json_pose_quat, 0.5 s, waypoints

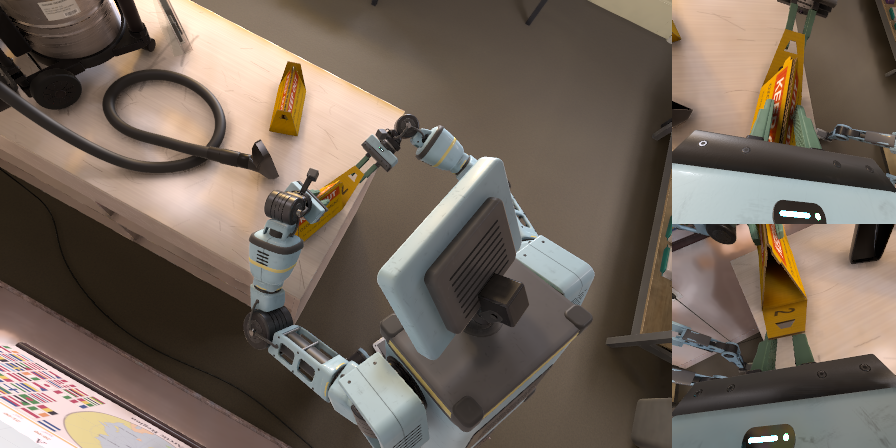R 579 -111 38, -14 88 -45, 99 17 1, 22. L 554 50 101, 13 -66 -74, -98 -19 0, 28. Base. Camera 221 389 1129, 22 -30 -93, -55 -82 14
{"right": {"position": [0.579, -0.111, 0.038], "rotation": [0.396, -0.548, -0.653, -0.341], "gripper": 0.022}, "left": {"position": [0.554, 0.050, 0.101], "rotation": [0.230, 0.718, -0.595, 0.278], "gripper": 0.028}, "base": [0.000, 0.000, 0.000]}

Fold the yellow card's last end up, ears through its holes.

{"right": {"position": [0.571, -0.064, 0.067], "rotation": [0.353, -0.567, -0.679, -0.304]}, "left": {"position": [0.553, 0.049, 0.090], "rotation": [0.232, 0.717, -0.596, 0.278], "gripper": 0.019}}
